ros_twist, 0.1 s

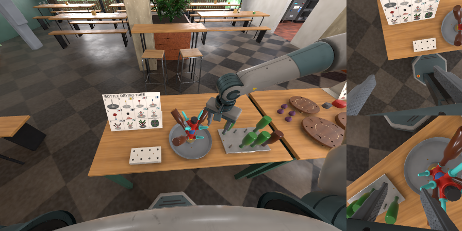R 445 -250 331, 6 -15 -99, 70 71 -7, 72. L 447 359 723, 0 0 -100, 0 -100 0, 128. Base. Camera 132 -5 818, 64 -5 -77, -7 -100 0

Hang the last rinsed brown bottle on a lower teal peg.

right_twist: {linear: {x: 0.009, y: -0.234, z: -0.010}, angular: {x: 0.29, y: 0.02, z: -0.39}}
right_gripper: {position: 0.072}
left_twist: {linear: {x: 0.000, y: -0.004, z: 0.001}, angular: {x: 0.00, y: 0.00, z: 0.00}}
left_gripper: {position: 0.128}
cmd_vel: {linear: {x: 0.000, y: 0.000}, angular: {z: 0.00}}
